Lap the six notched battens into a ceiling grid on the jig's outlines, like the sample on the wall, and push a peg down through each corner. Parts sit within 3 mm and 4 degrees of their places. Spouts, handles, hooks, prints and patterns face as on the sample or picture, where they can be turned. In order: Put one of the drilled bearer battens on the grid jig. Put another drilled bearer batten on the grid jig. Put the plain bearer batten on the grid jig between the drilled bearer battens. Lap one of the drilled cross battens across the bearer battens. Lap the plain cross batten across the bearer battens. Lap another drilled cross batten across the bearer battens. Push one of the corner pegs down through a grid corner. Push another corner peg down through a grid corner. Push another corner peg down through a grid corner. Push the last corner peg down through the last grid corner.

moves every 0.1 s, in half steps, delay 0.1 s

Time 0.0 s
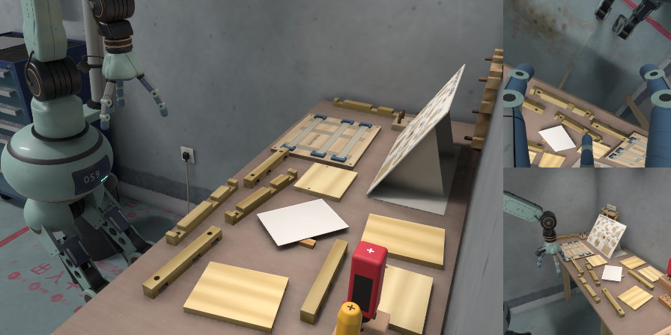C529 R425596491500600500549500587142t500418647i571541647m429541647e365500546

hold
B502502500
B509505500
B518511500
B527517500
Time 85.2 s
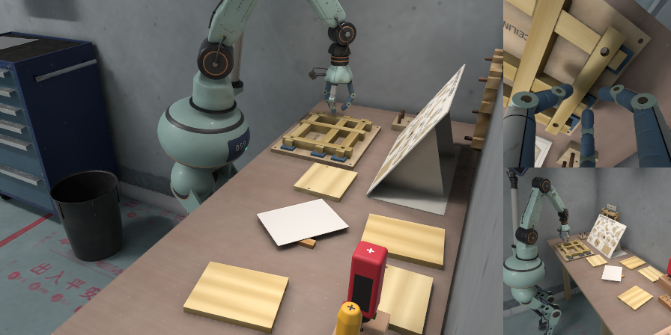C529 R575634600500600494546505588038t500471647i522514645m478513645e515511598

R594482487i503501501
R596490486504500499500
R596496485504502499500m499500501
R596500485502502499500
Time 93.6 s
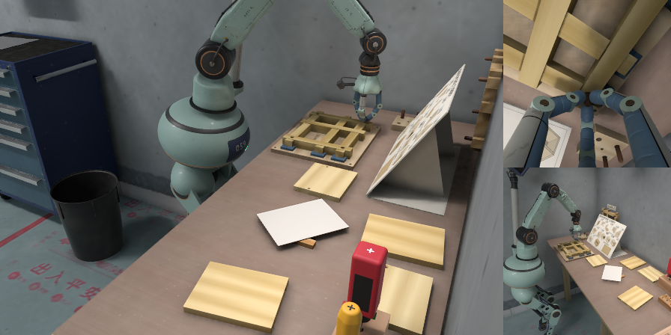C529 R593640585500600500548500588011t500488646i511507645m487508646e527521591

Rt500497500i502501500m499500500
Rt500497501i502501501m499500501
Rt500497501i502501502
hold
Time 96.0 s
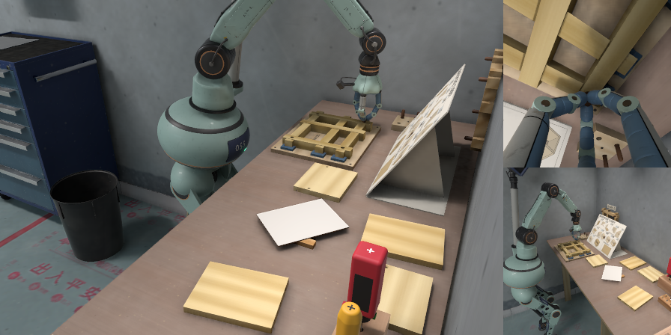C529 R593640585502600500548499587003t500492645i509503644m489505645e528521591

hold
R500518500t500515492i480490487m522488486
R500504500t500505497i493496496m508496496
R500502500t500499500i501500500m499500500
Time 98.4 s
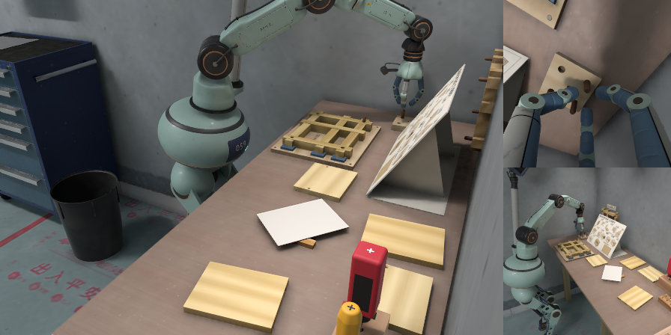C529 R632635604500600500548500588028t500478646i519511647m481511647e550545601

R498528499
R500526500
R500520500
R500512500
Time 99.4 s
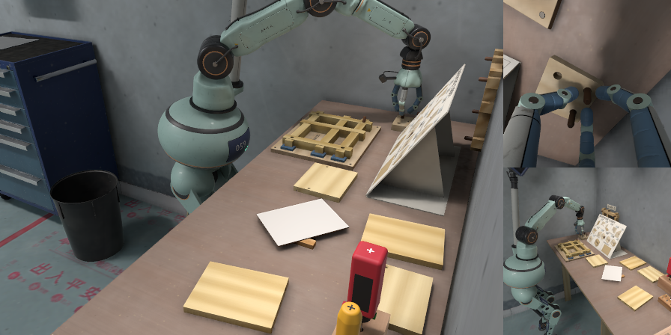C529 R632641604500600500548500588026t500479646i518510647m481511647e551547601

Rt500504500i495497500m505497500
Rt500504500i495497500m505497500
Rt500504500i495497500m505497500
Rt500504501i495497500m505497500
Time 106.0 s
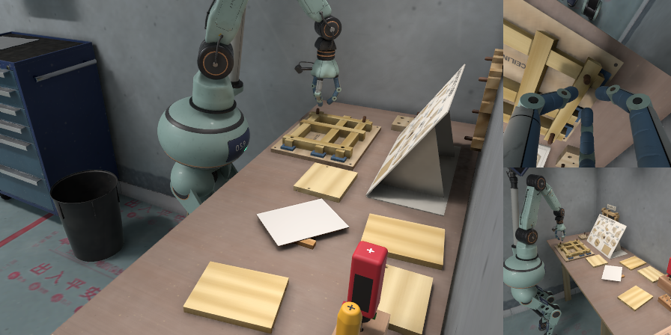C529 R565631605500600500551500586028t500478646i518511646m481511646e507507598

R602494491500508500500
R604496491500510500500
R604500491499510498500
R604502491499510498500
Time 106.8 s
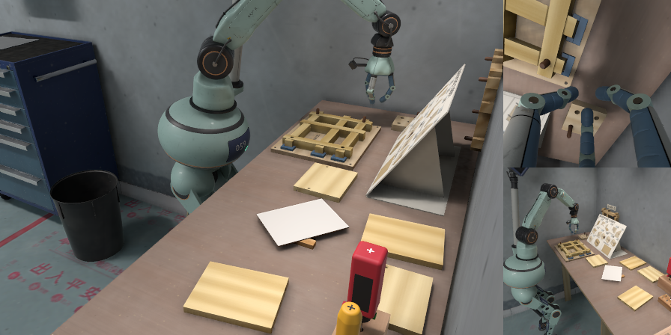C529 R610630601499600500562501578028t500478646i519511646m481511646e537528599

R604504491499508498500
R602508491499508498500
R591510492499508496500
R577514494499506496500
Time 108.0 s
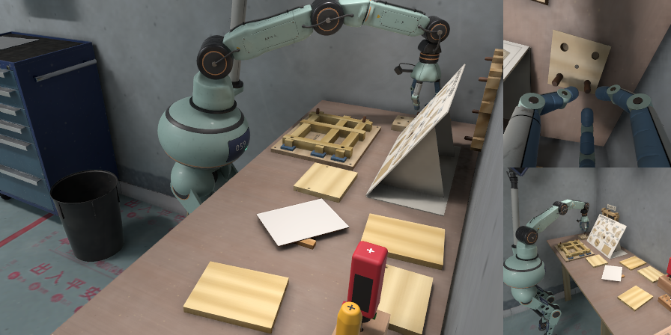C529 R643634598500600500570500572028t500478646i519511646m481511646e557561599

R498526501
R500526500
R500520500
R500512500
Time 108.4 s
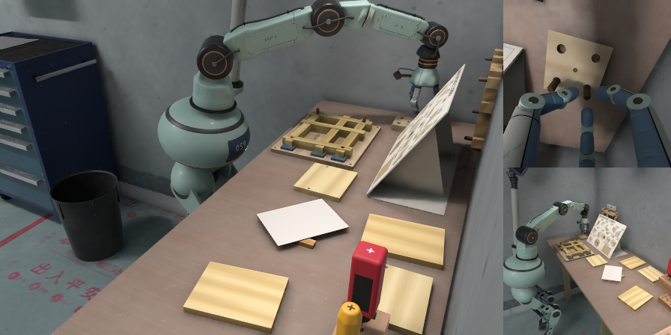C529 R643640598500600500570500572028t500478646i519511646m481511646e557562599

hold
hold
hold
Rt500505500i496498500m503498500
hold
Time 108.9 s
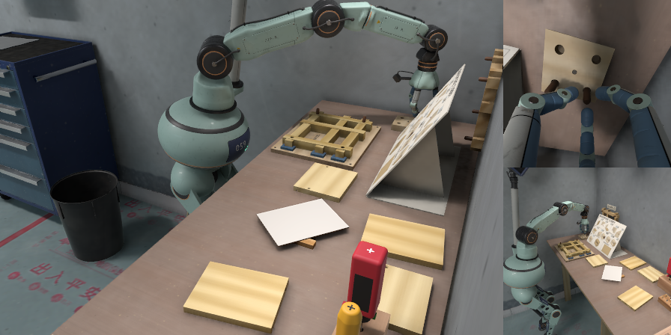C529 R643641598500600500570500572027t500478646i518511646m481511646e558563599

Rt500505500i496497500m503498500
Rt500505500i496497500m503498500
Rt500505500i496497500m503498500
Rt500505500i496498500m504498500
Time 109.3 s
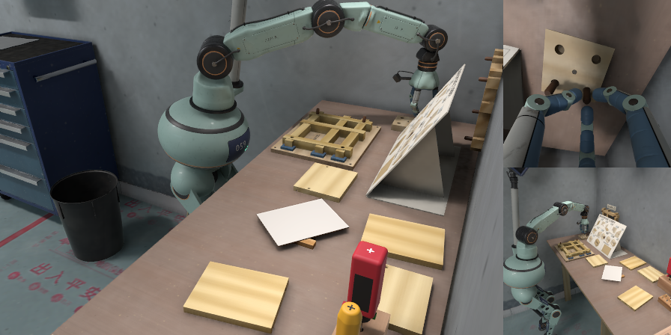C529 R643641598500600500570500572016t500485647i514508647m485509646e558563599

Rt500505500i495498500m504498500
Rt500505500i495498500m504498500
Rt500503500i497498500m501499500
Rt500505497i493495495m507496496
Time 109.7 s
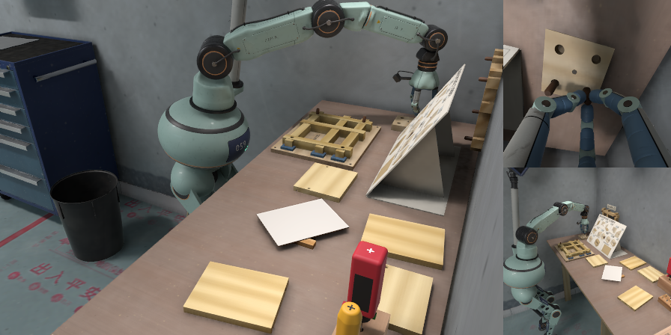C529 R643641598500600500570500572008t500490647i510506648m487507647e557563599

Rt500510493i486491490m514492491
Rt500514491i481489486m519489487
R500496500i482490488m518490489
R500488500
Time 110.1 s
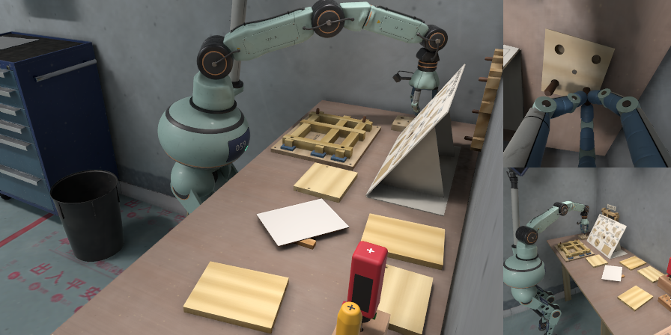C529 R643641598500600500570500572005t500491646i508504646m489507646e557563599

R500476500i483491489
R500466500
R498462499498498501500
R495460497
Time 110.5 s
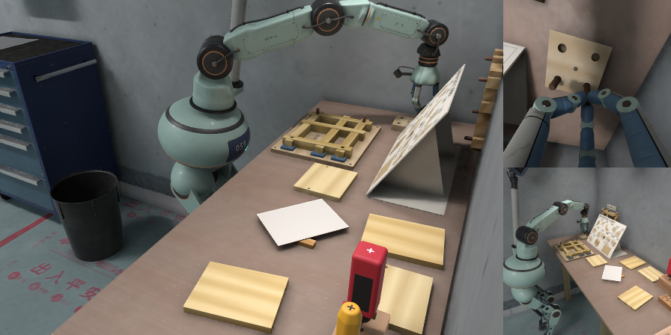C529 R643635598500600500570500572005t500491646i509504646m489507646e557560599

R481462485500500500500
R459468466
R440476451
R426482440
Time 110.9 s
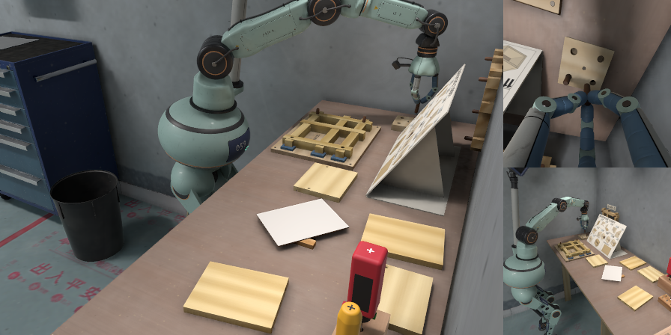C529 R636628593500600500569500572005t500491646i509504646m489507646e550546596

R422490440
R422494440
R421498438
R421498436i482492489m517489489
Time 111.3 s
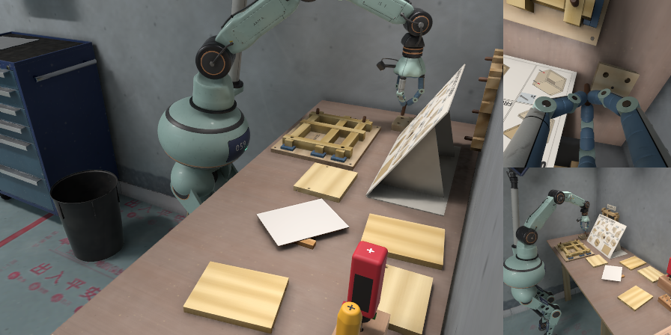C529 R619626579501600500569500572005t500491646i509504646m489507646e537530589

R421498438
R421500438
R423500437
R423498437
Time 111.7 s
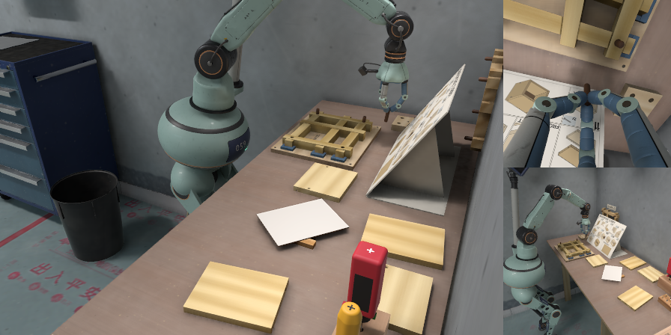C529 R602626565501600500569500572005t500491646i508505646m488506646e526521584

R423498437
R421500436
R421502438
R421504438
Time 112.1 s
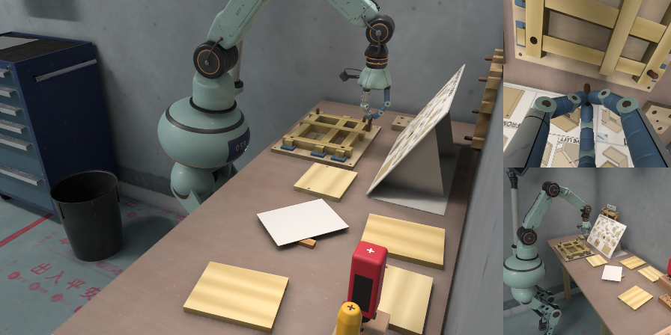C529 R584626551501600500569500572005t500491646i508505646m488506646e516515580

R427508442
R437512450
R453514462
R470516475
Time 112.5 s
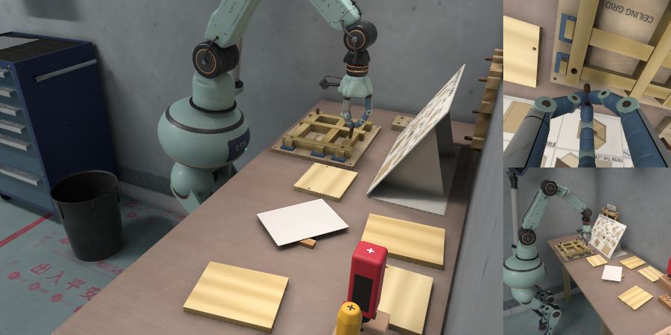C529 R569628539501600500569500572005t500491646i508505646m488506646e511513577

R484514488
R494508495
hold
hold
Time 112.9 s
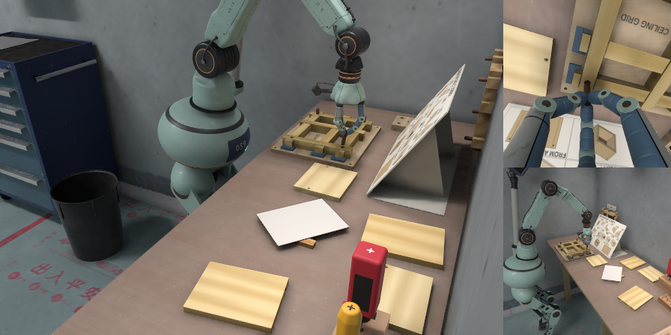C529 R566630537500600500569500572005t500491646i508505646m488506646e511513576

hold
R498506501503500497500
R496514499504500493500
R496516499
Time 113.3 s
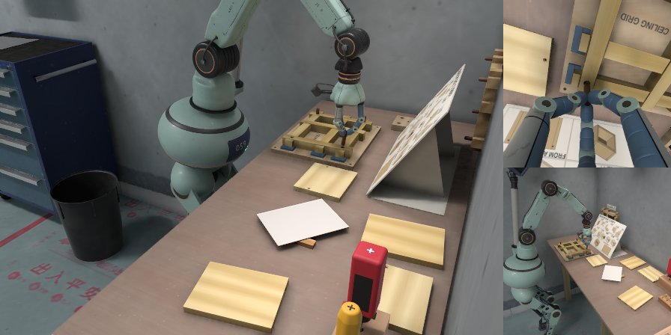C529 R566632537503600501569497572005t500491646i508505646m488506646e511514575

R498512501501500498500
R500510500
R500510500
hold
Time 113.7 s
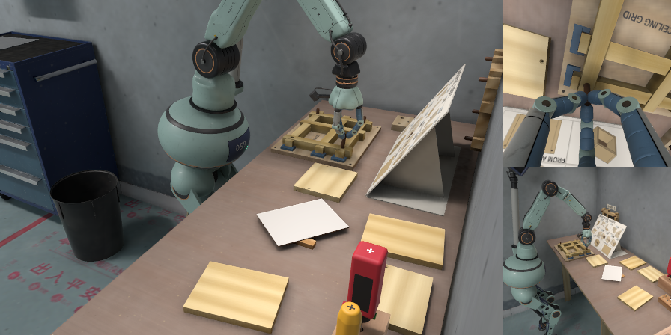C529 R566633537504600502569496572005t500492645i508505646m488506646e511514575

hold
hold
R498516501t499518489i476488482m525485481
R498528501t499519488i474487480m527485479
R500534500t499519488m527484479
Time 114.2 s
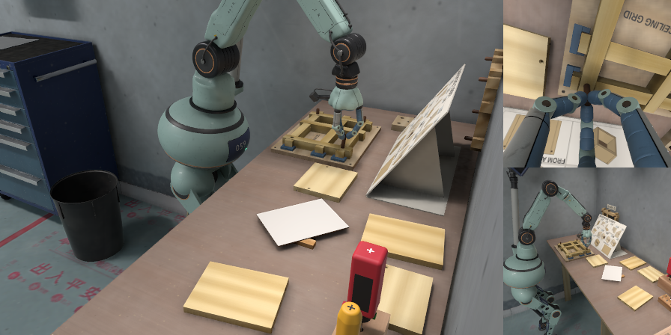C529 R566635537504600502569496572004t500492645i508505645m488506645e512515574

R500538500t499519488
R498538501
R498538501t500520488i475485480m526485481
R500532500
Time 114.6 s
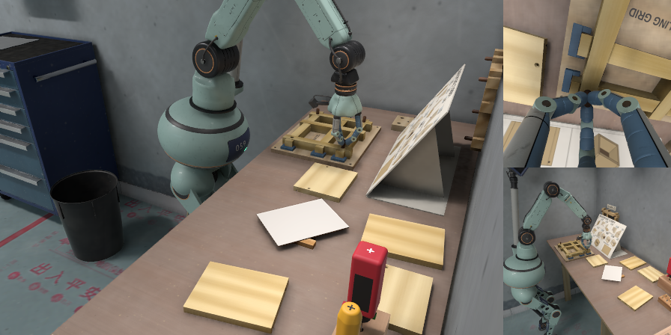C529 R566640537504600502569496572004t500492645i508504645m488506645e514517572

R500526500
hold
hold
R501514502t500510495i486492492m514492492
R501502502t500499500i499500500m501500500
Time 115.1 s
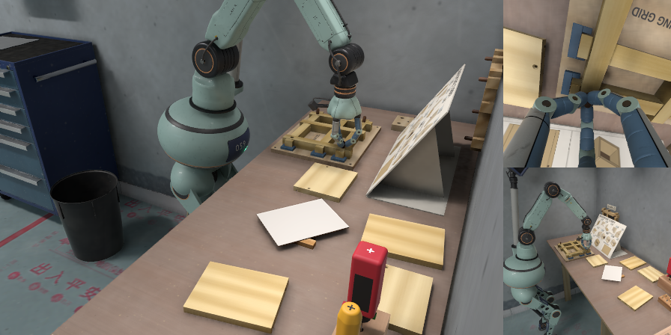C529 R565640537505600501569496572004t500492645i508504645m488506645e514517573

R500500500t500498500i502501500m499501500
R500496500t500497500i503502500m497502500
R500480500t500490500i508505500m493504500
R505462503t500488500i509505500m492505500
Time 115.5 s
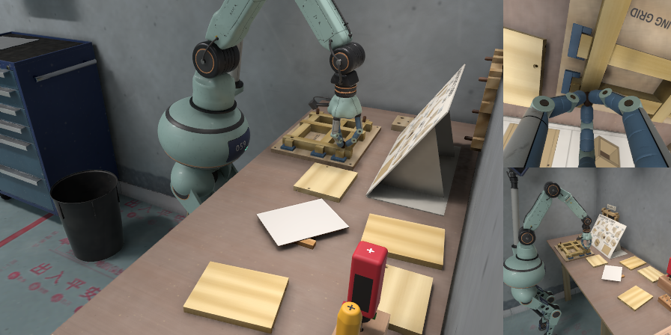C529 R565639537504600502569496572011t500488645i511506645m486508646e513516573

R523460522500502500500t500492501i507504501m496503501
R545466545500504500500m500501501
R562476563501504502500
R573486570501504502500m501499500
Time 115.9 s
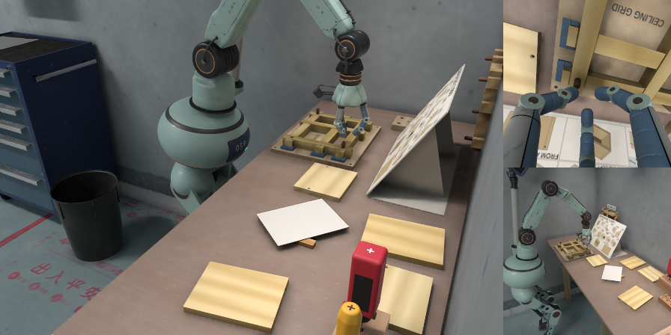C529 R572631544504600501570496571027t500479646i518510646m481512647e513514578

R576494574500506500500
R576498574500506500500t500499500
R577500571500506500500
R579502571500506500500
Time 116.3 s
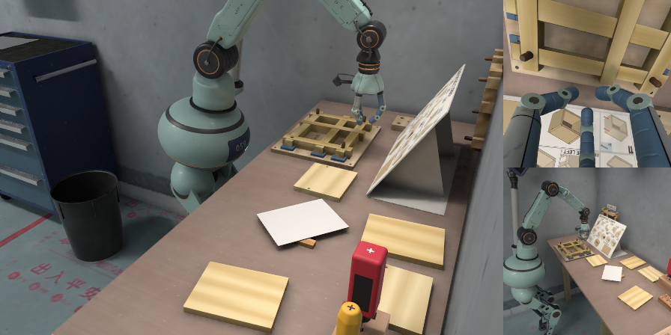C529 R589629560503600501573498568027t500478646i519510646m481511647e522518583

R578502567500508500500
R580502566500508500500
R584502565500508500500
R586502560500508500500
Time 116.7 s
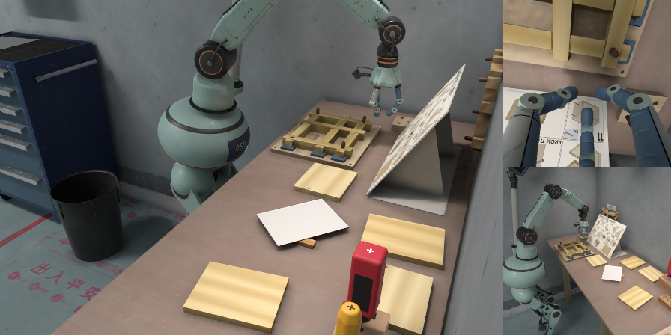C529 R607630575502600500577499563028t500478646i519510646m481511646e533526589

R589504555500510500500
R591506546500512500500
R584510532500512500500
R575514515500512500500
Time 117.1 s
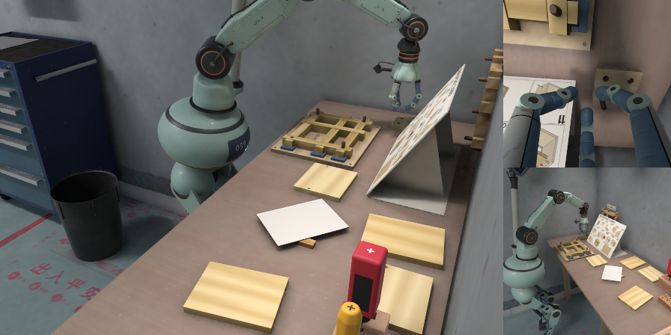C529 R626630586500600500582500557028t500478646i519510646m481511646e546541593

R552518501500510500500
R530518495
R513510496501502498500
hold
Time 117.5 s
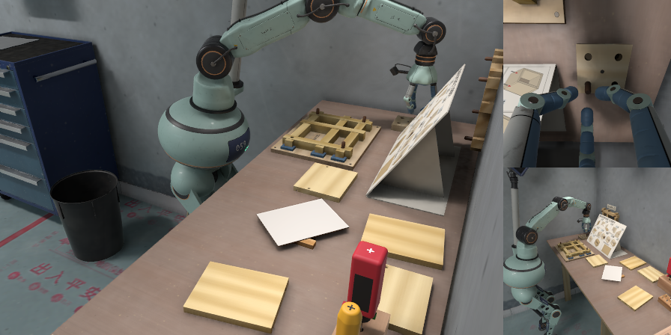C529 R636634587500600500585500552028t500478646i519510646m481511646e552552593

hold
R500512500500500500500
R500524500
R500530500
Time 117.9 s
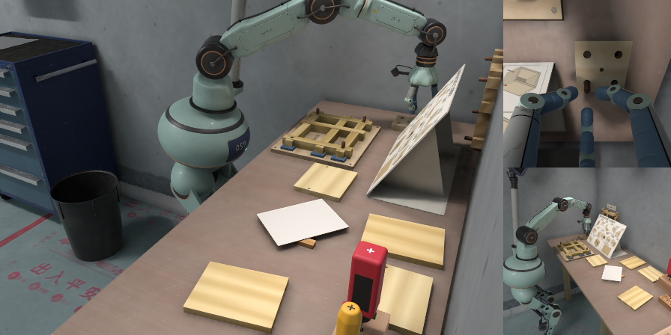C529 R637636587500600500586500552028t500478646i519510646m481511646e553552593

R500526500
R500520500
R500512500
hold
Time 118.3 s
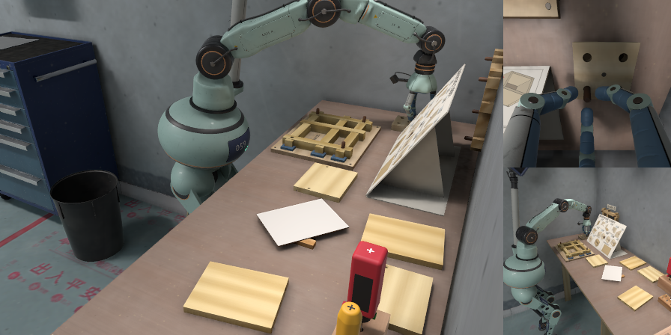C529 R637641587500600500586500552028t500478646i519510646m481511646e554554593

hold
hold
Rt500505500i496498500m504498500
hold
Rt500505500m504498500
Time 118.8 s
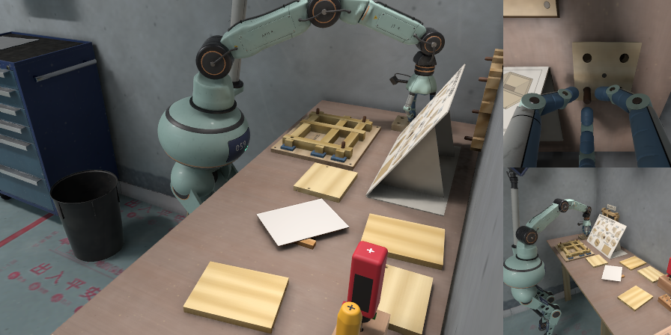C529 R637641587500600500586500552022t500481647i516509646m483510647e554554593

Rt500505500i496498500m504497500
Rt500505500i496498500m504497500
Rt500505500i496498500m504497500
Rt500505500i496498500m505498500
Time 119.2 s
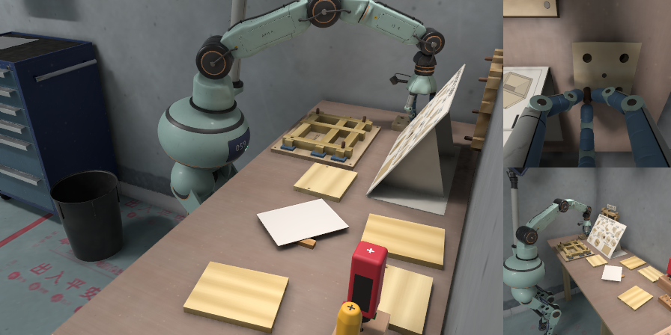C529 R637641587500600500586500552011t500487647i512507646m488507647e554554593

Rt500505500i496498500m505498500
Rt500501499i499500499m502499499
Rt500505496i492495495m508495494
Rt500511494i485491491m515491490
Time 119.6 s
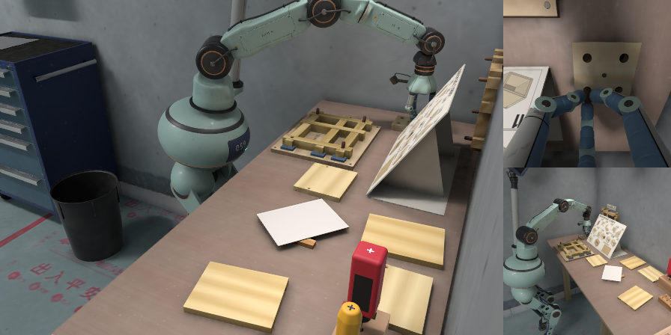C529 R637641587500600500586500552007t500489646i511506646m490506647e554554593

Rt500515492i482489488m519489487
R500496500i482490488m518490488
R500488500
R500476500t500513493
